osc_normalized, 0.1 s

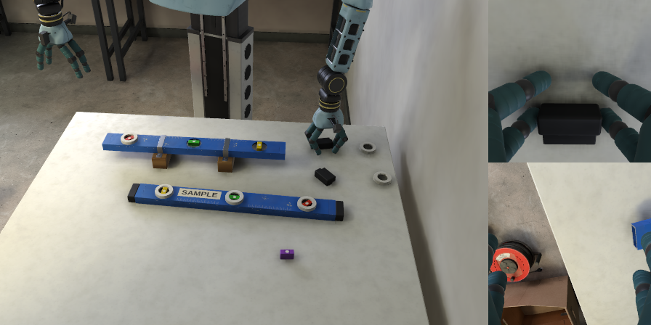R 422 -228 238, 0 0 -100, -6 100 0, 112, tips 19 -66 131, 19 66 131, -19 66 131, -19 -66 131. L 188 497 17, 6 4 -100, 55 -83 0, 32, tips 18 26 130, 19 -22 129, -19 -33 131, -19 33 131. Base. Camera 1365 772 929, -70 -32 -63, -42 91 0

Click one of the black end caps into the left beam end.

[0.000, 0.000, 0.000, 0.000, 0.000, 0.000, -1.00, 0.000, 0.000, 0.000, 0.000, 0.000, 0.000, 0.000, 0.000, 0.000, 0.000, 0.000, 0.000, 0.000, 0.000, 0.000, 0.000, 0.000, 0.000, 1.00, 0.000, 0.058, 0.020, 0.000, -0.095, 0.039, 0.000, -0.096, 0.039, 0.000, 0.092, 0.039, 0.000, 0.000, 0.000]
